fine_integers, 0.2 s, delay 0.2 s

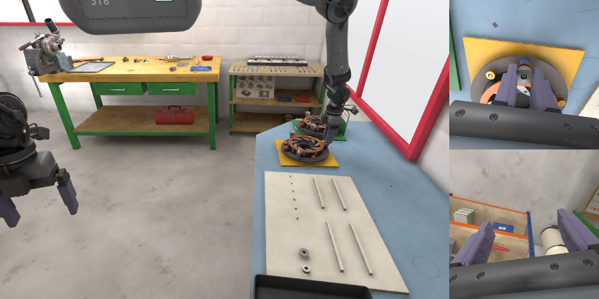R 307 -243 259, 0 0 -100, 0 100 0, 94. L -28 723 80, 0 0 -100, 91 -42 0, 23. Base. Camera 753 -5 613, -82 25 -52, 30 95 -1
30745,-24273,25883,-9,-31409,1,9400,-2801,72302,8041,-26434,-16942,4,2313,0,0,0

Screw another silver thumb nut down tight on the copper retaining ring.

30746,-24283,25892,-14,-31409,-1,9400,-2803,72302,7958,-31226,-3262,-6,48,-9,5,1
